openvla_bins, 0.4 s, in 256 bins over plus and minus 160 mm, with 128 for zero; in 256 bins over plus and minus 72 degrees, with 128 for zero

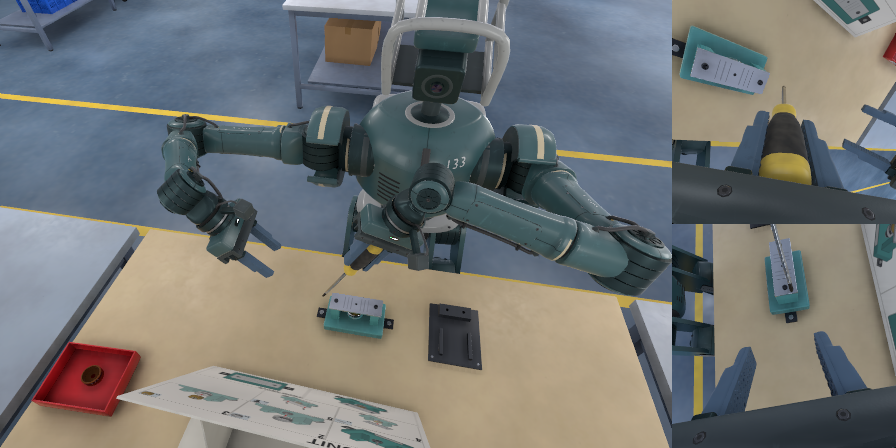R -130 67 758, 62 58 53, -12 74 -67, 56. L 42 68 713, -49 59 64, -87 -32 -38, 29. Base. Camera 790, -1 -67 -74

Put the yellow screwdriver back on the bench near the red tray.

177 109 82 126 138 108 129 133 131 131 127 124 134 0 128 128 128
